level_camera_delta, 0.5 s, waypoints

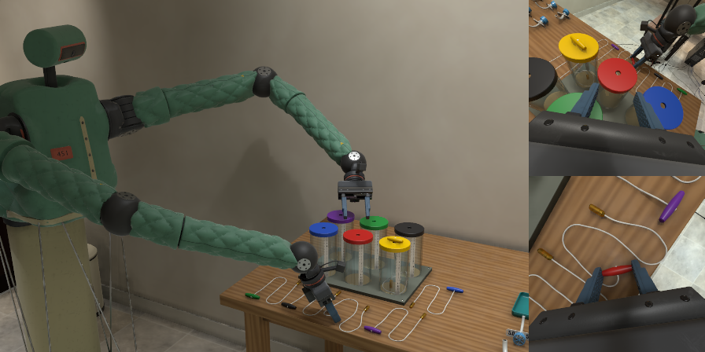R 163 918 1536, 42 90 9, 21 0 -98, 49. L 269 730 1813, -6 59 -81, -100 0 7, 60. Camera 922, -1 31 95, 100 4 0

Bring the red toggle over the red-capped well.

R528321512502501489490 L500500500500500500541
